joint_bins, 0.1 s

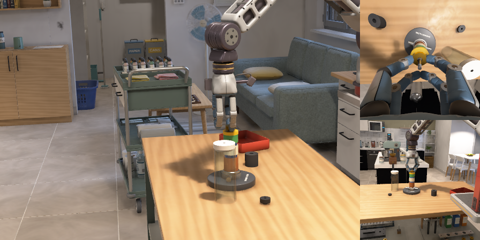R joints -27 50 76 0 54 -61, 810 308 177, 0 0 -100, 3 100 0, 22, tips 18 -19 147, 18 19 147, -18 6 142, -18 -5 142. Torso joints 536. Camera 1114 1885 572, -11 -97 -23, -99 12 -3

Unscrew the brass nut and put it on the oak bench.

127 129 127 128 128 85 14 128 128 128 128 128 128 128 128 128 128 128 128 128
